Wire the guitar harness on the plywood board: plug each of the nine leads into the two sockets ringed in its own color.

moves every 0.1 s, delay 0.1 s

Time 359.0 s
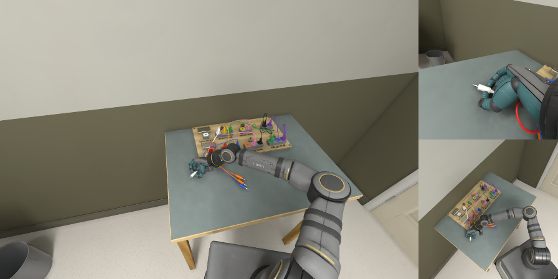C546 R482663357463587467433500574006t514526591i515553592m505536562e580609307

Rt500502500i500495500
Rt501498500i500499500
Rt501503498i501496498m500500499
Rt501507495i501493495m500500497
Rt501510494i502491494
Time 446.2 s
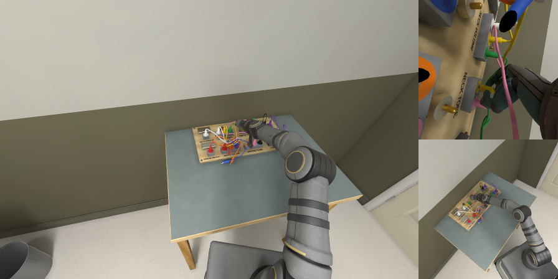C546 R547652425541568562420494559000t513530589i515548592m505538553e560587312

R502512499
R502512499
hold
R502508500
R502504500
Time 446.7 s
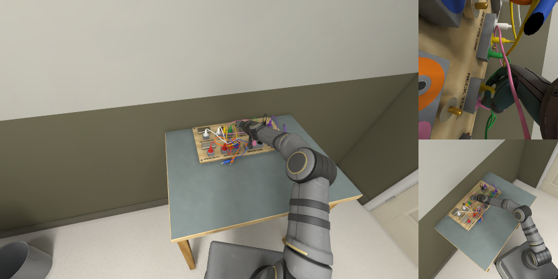C546 R547653425541567562420494560000t512531589i515549592m505538553e561588312

R502503500
hold
hold
R502502500t506520487
R501500499t505514492i504485489m500500502
R499497495t503500499i501499497m500499504
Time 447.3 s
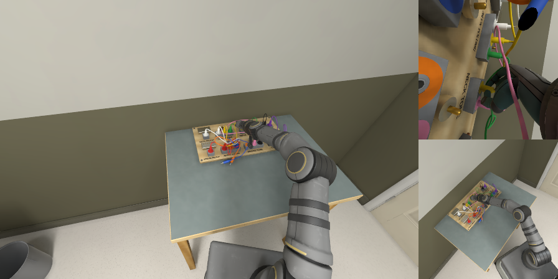C546 R547653424540568561420494559000t512531589i515549592m505538553e560587312

R496492490t502490502i499509499m500498507
R493478483498501502500t501488501i499511500m500499508
R490463478497502505500t500488501i498511500m500500507
R490455476493505510500t500494500i499508500m500501506
R491453475490508514500t500499500e456456476
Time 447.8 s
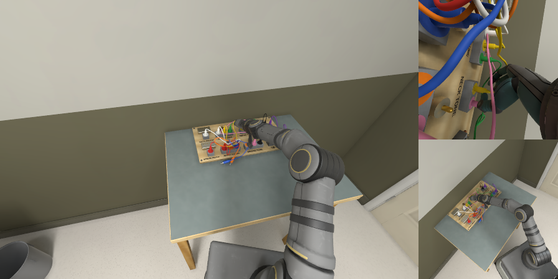C546 R545649420540569560420494560012t514522591i514557591m505536560e559579307

R493452475488511518500e452462475
R493451473487513522500
R493456470485515525500i499501500
R493461464483516528500
R498478460480518530500i499500500m500500499
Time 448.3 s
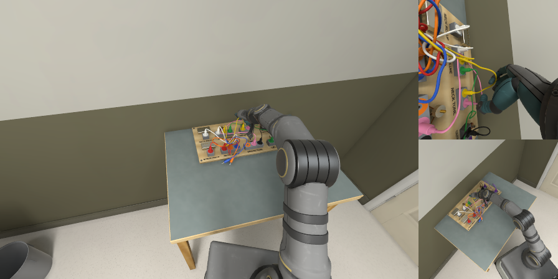C546 R541630408526588540434486574017t514520591i514562591m505537565e543564297

R498489459480518531500i501496498m500500498
R495499454480518532500i501492496
R497517453480518531500i501494498
R497540459480517530500
R495551461481516528500i500499500
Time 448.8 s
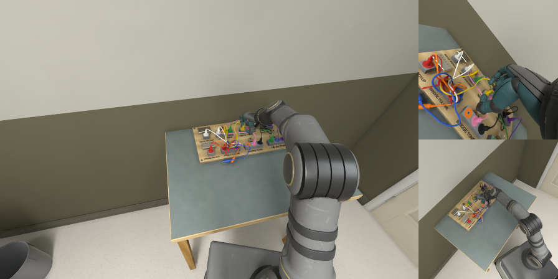C546 R539628389488599508465488593017t514519591i514560591m505537563e543558290

R493552467486513521500
R493547475490509515500
R494535483
R496523490497502503500
R497512495
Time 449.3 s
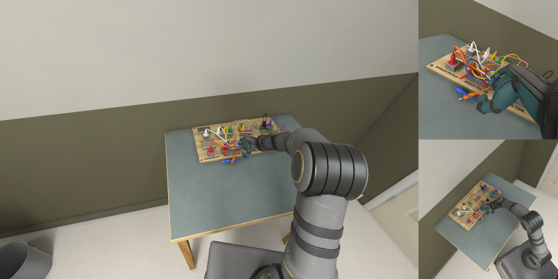C546 R535648375459591494485499599016t514520591i514559591m505537563e547559292

hold
hold
hold
R493499495501500499500
R486500489503501499500
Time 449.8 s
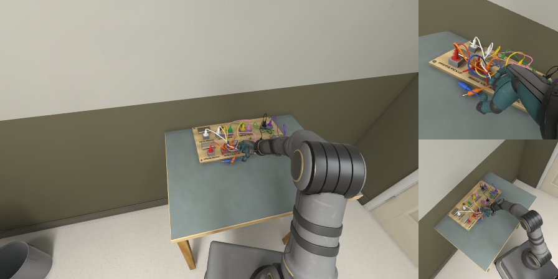C546 R534651374458591493485500599016t514520591i514559591m505537563e547560292

R477505487503502498500i500500501
R473510490503502498500
R473518496503502497500e491502504
R477523501
R485524503502501498500
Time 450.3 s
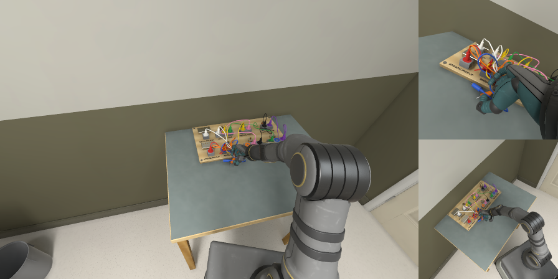C546 R526653370460592498487497599016t514520591i514559592m505537563e545558290

R492520502i500500499
R497514499
R500509496
R501507493
R501505492
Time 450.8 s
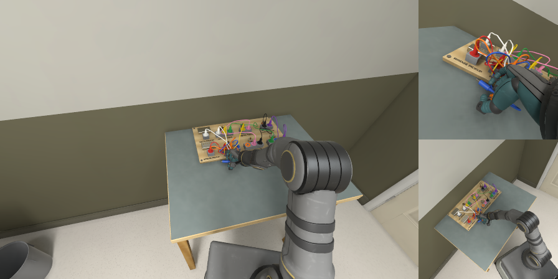C546 R521662371462593501488494599016t514520591i514560591m505537563e543561294

R501505490
R501503488
R501502486i500498501m500499500
R501501485
R501500486
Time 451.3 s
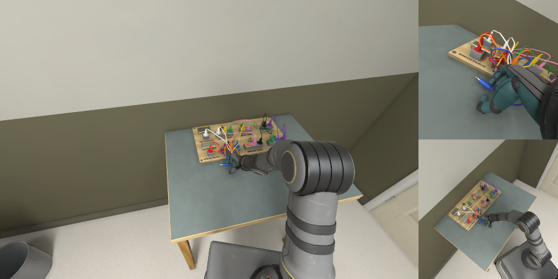C546 R521664366462593501488494599016t514520591i514560591m505537563e543560293

R502499488
R502496493
R502491498i500499499m500501500
R503486502
R505483503
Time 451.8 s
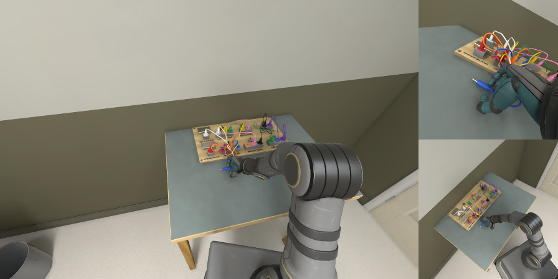C546 R521663362462593501488494599015t514520591i514559592m505536563e543558290

R504486503i500501500
R503493502
hold
hold
hold
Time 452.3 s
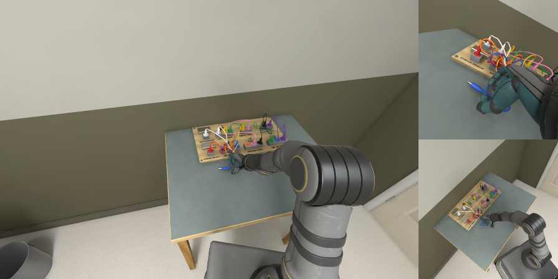C546 R522658363462593500488495599016t514520591i514559591m505537563e544556287

R500500500500500501500
R497500500499501503500t500504499i500496499
R495501501498501507500t501513495i502488495m500500498
R493503501497502514500t502521491i504481490m500500497
R493505502496503521500t503520490i504482490
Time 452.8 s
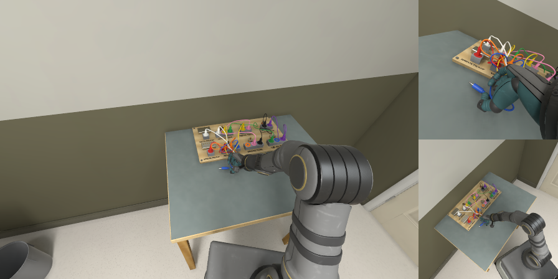C546 R521658363458591500489496599005t514527588i515552589m505537562e544557288

R494507501495504525500t499492503i498508504m500500501
R495508501495504525500
R497509501496503519500t499488505
R498507501498501511500
hold
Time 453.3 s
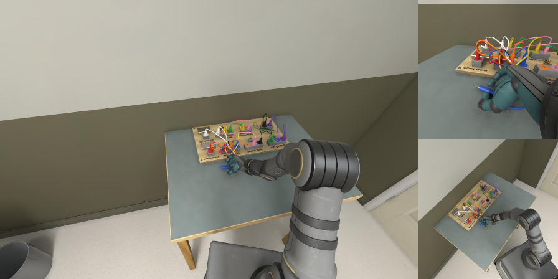C546 R517661363431572497495499600010t514524590i514556591m505537562e548563296

hold
Rt500499500
hold
hold
R500500501
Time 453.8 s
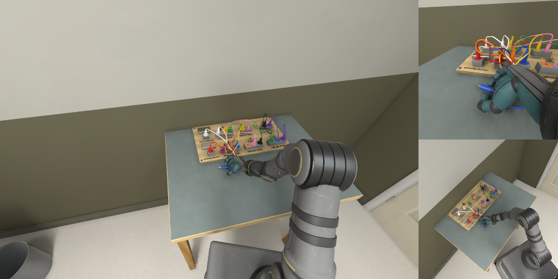C546 R517661363429571497495499600012t514522590i514557591m505537562e549564297

R499500503500501501500
R498502503499502502500
R498505503499503503500
R499507502
R500507501500501502500
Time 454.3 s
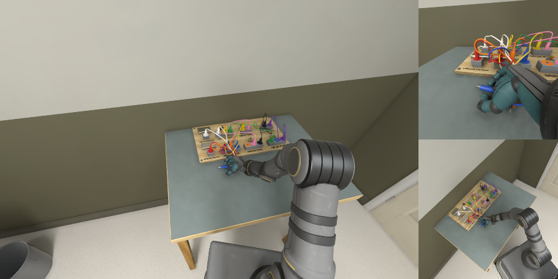C546 R516662364428569498497500600012t514522590i514557591m505537562e549565298

R500505501
R500504501
R500503503i500500501m500499501
R500502505
R499502505
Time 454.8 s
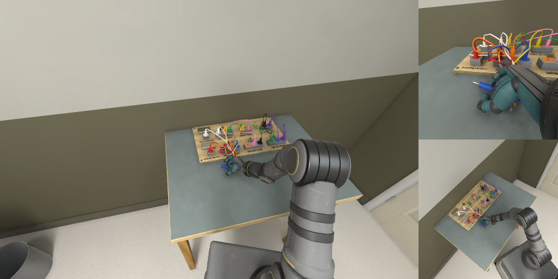C546 R516664365427568499498499600012t514522590i514557591m505537561e550567300

Rm499501502
hold
Rm500501503
Rm500501503
hold
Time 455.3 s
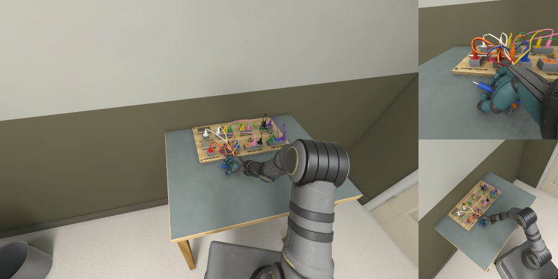C546 R516664366427568499498499600012t514522590i514556592m505536561e550567301

Rt500503500i500496500m500501502
Rt500505500i500495499m500501501
Ri501494499
Ri501495500
Ri500495500
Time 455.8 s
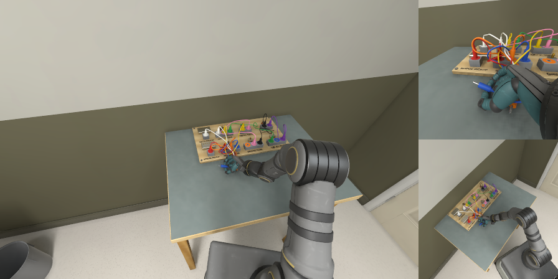C546 R516664366427568499498499600006t514526590i515552591m505536561e550567301

Rt500501500i500501500
Rt500502500
Rt500503500
Rt500504500
Rt500499500
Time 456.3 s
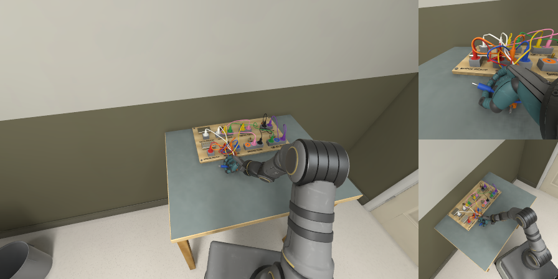C546 R516664366427568499498499600003t515528590i515552592m505536561e550567301

Rt501503498i501495498m500501500
Rt501507496i501491496m500500498
Rt501510495i502489495m500500497
R500501500
Rt501509496m500500497
